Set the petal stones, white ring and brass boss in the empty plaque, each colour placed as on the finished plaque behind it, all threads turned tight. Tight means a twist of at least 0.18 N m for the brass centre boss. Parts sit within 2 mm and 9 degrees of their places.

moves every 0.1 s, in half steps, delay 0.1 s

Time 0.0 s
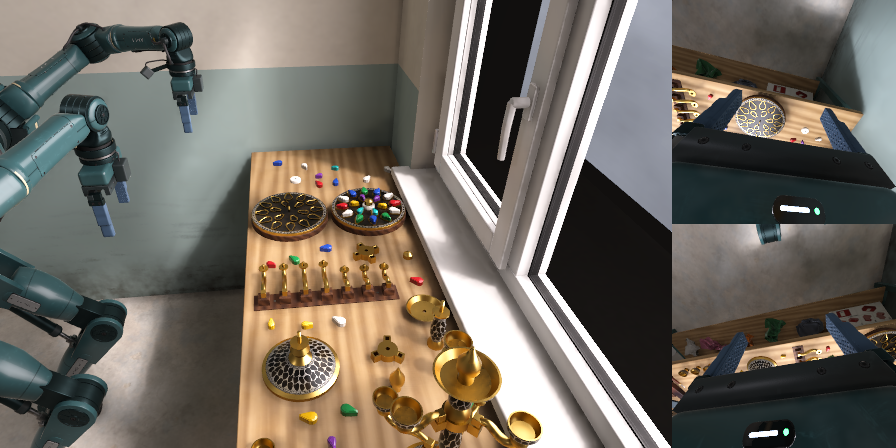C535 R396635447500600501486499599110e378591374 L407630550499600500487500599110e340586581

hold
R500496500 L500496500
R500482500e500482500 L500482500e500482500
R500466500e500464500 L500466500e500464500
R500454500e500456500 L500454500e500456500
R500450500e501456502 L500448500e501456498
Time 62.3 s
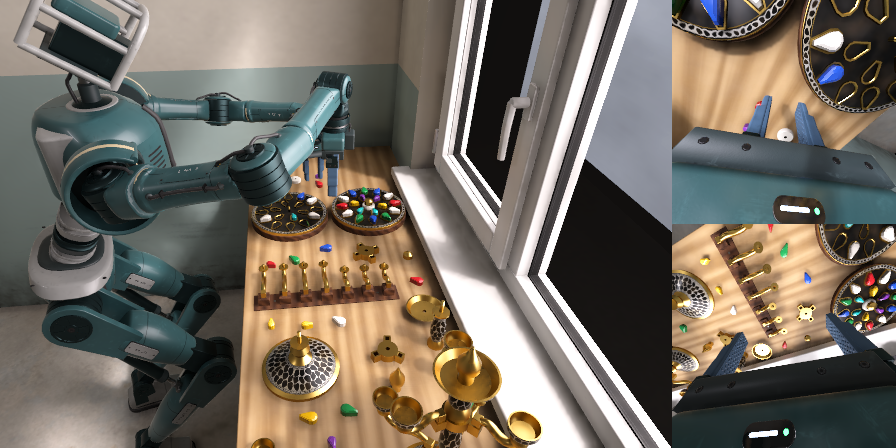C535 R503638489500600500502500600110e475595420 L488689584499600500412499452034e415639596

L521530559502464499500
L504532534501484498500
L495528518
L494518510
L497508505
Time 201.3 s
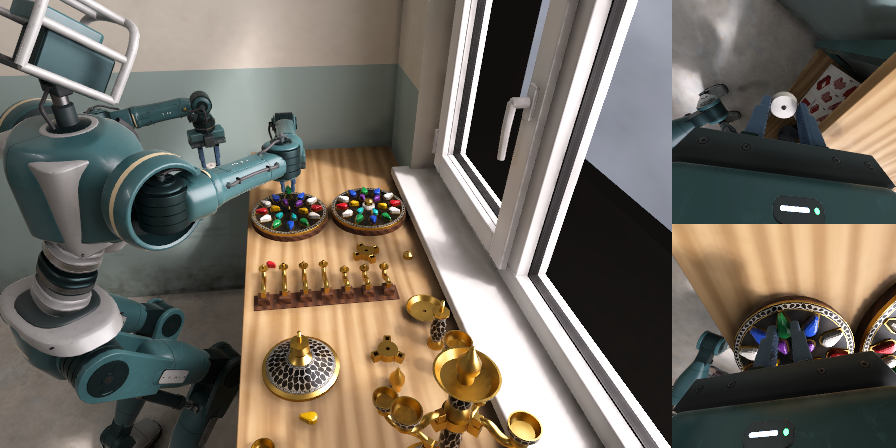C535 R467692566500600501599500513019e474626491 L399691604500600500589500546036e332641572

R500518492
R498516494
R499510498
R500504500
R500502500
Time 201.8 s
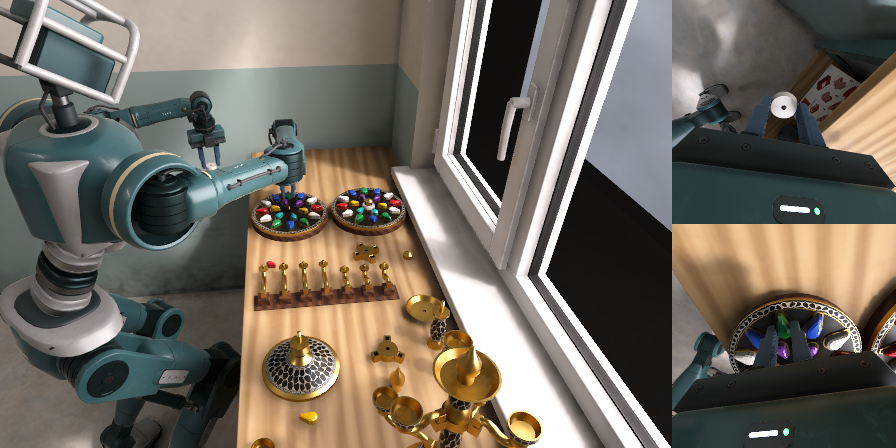C535 R466695565500600501599500512019e475628490 L399691604500600500589500546036e332641572

hold
hold
R500502500500500500510
R500502500500500500507
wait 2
R500494500 L502494499
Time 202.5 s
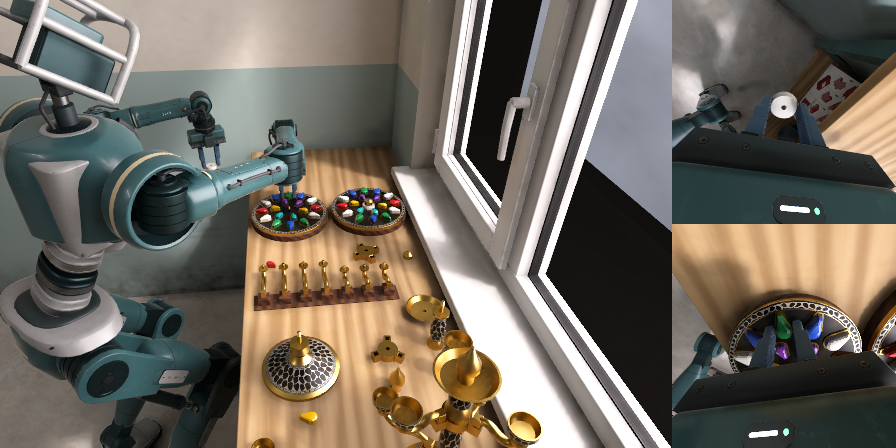C535 R466695565500600501599500512026e475628490 L399691604500600500589500546036e332641572

R501484498 L505486496
R511474487 L518482484
R523468471 L537482471
R536470452500502500500 L556486455500502500500
R550480434498506501500 L572494440500504500500
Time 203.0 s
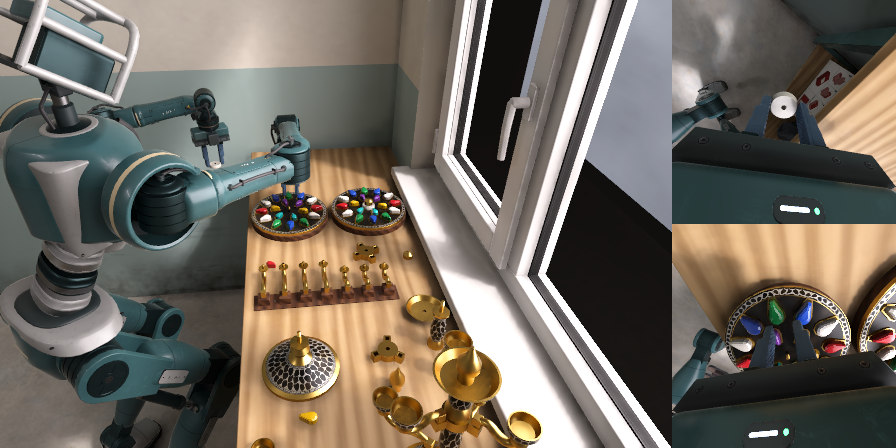C535 R471689559500600501599500512026e483624484 L407687598500600500589500545036e337641573

R559490421498510501500 L586498430500504500500
R560494418500512500500 L595498423500504500500
R560494418500512500500 L597498418500504500500
R562494418498510501500 L601500415500504500500
R561494420498510501500 L601500417500504500500
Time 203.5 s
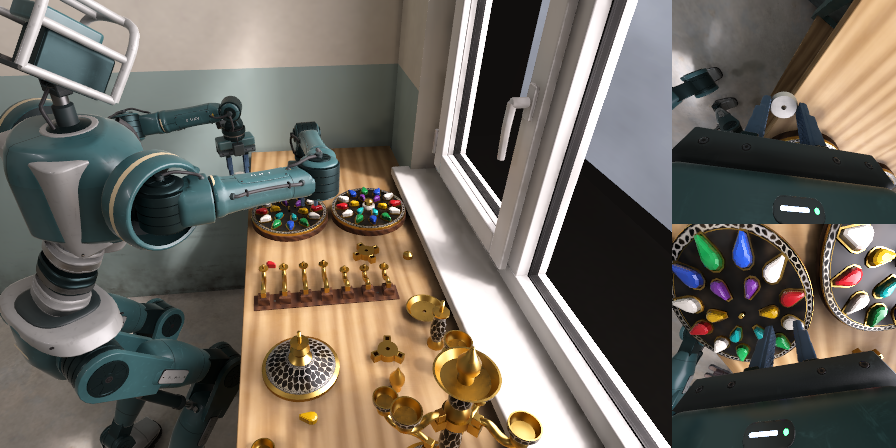C535 R488686536500600501600500502026e498622462 L433687576499600500591501542036e359642568

R559494421498512501500 L602498419499504498500
R560494418498512501500 L601500417499504498500
R560494418500512500500 L599500418500504500500
R560494418500510500500 L589500427500504500500
R560494418498510501500 L574502439
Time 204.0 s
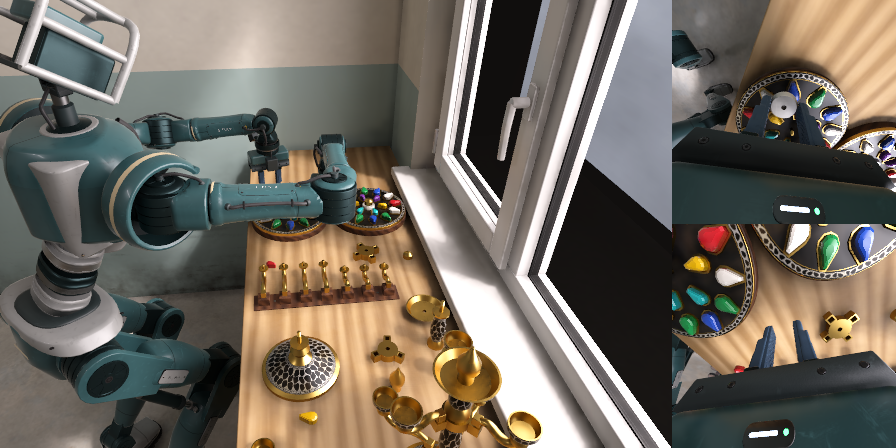C535 R505685514500600501600500491026e505621439 L460687554499600500592501538036e386639554

R555494428498508501500e505486436 L554508456
R544494442e501486446 L533512470
R530496458500502500500e499498461 L518510482
R521498471e499500475 L510508491
R511500487 L505506496
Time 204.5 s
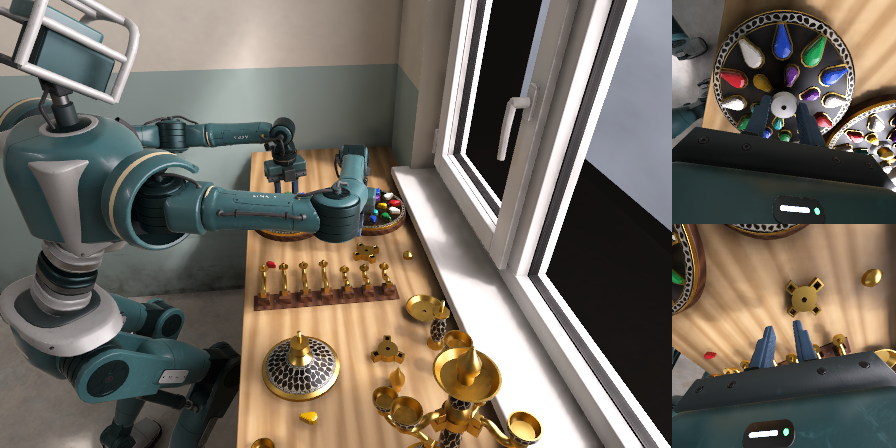C535 R516683500500600500599500487026e505619425 L469689547499600500592501538036e394638546

R505500495 L500504500
hold
L500500500
hold
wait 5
R499502502
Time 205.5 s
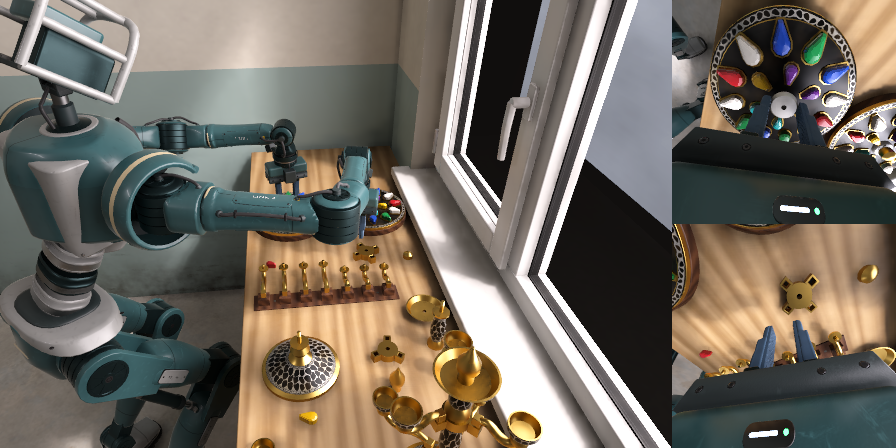C535 R516683499500600500599500487026e505619425 L469690547500600500592501538036e394638546

hold
R500500500
hold
L499502498
L501506496
L503508495
L503508495
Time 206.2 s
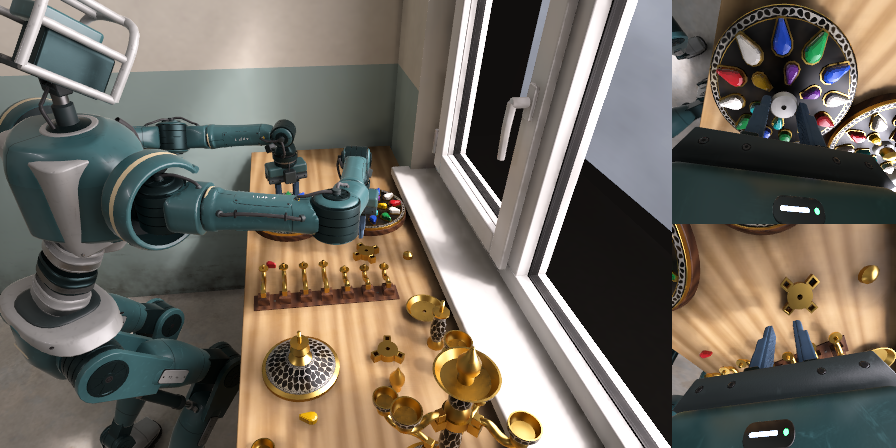C535 R516684499500600500599500487026e505619425 L469690546500600500592501538036e394638545

L503508495
L501508498
L500510500
L500512500
L500512500
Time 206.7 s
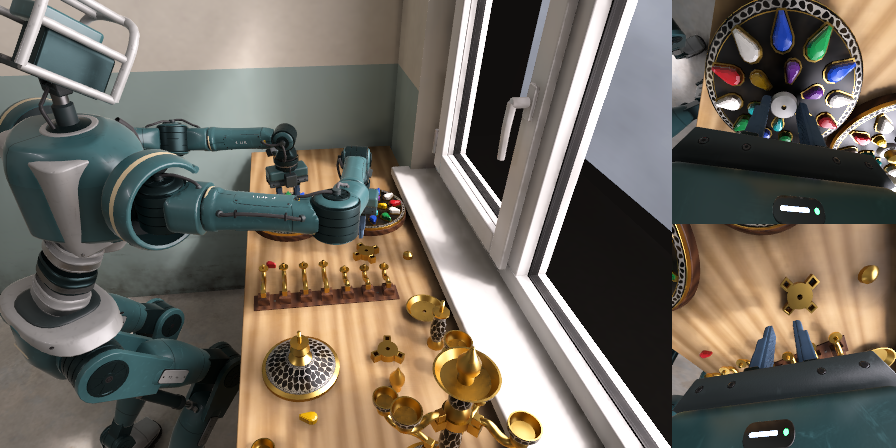C535 R516683499500600500599500487026e505619425 L469693545500600500592501538036e395639544

L500510500
L500500500
hold
hold
hold
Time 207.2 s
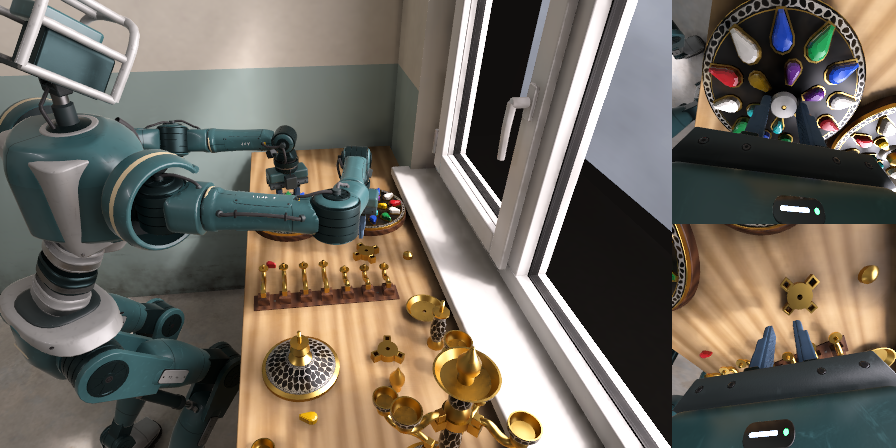C535 R516684499500600500599500487026e505619425 L469694545500600500592500538036e395639544

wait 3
L502500501
L502502501
hold
L501502504502502499500
L499502502
L496502501500500500500
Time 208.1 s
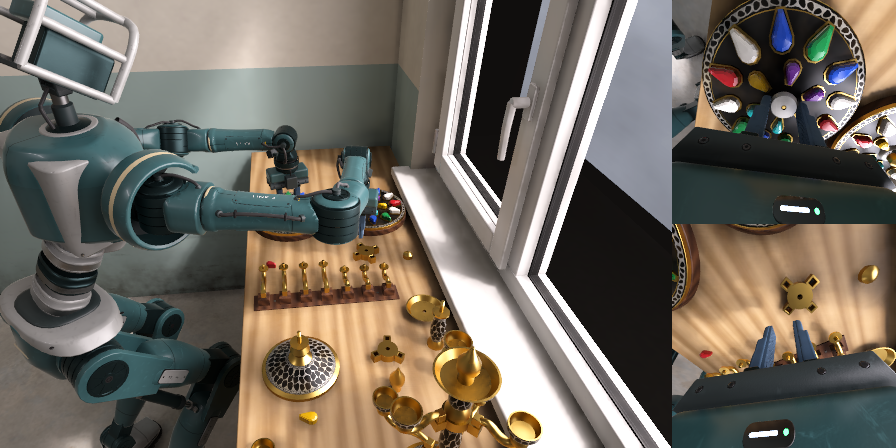C535 R516683499500600500599500487026e505619425 L470694546499600500593501537036e395639544

L496500499
L497500497
L499500496
L499500496
L501500496
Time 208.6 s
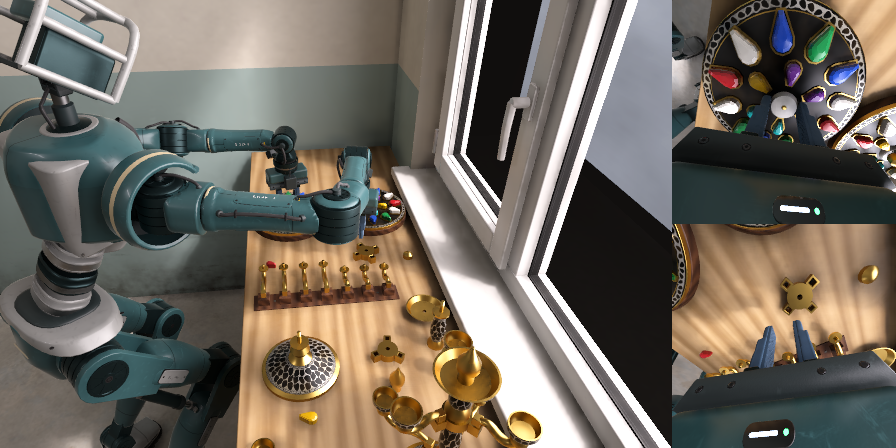C535 R516683499500600500599500487026e505619425 L469694545500600500593500538036e394640544

L503500497
hold
L500502500
L500506500
L500508500
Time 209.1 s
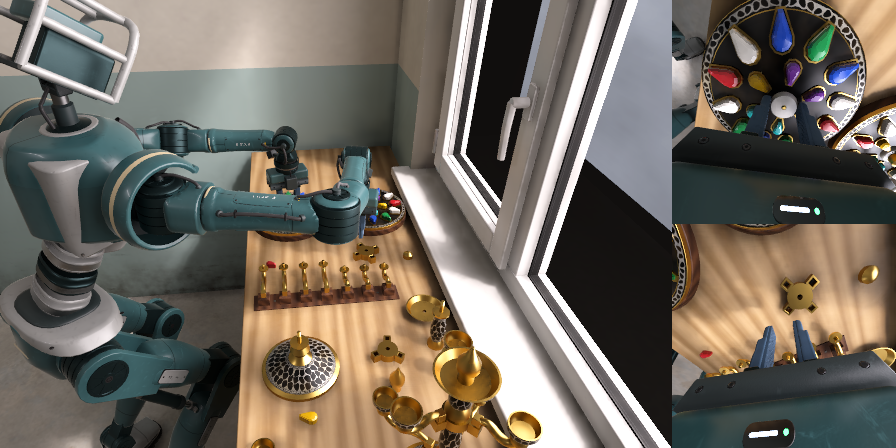C535 R516683499500600500599500487026e505619425 L469694545499600500593501538036e395640544

L500510500
L500510500
L500510500
L500510500
L500512500
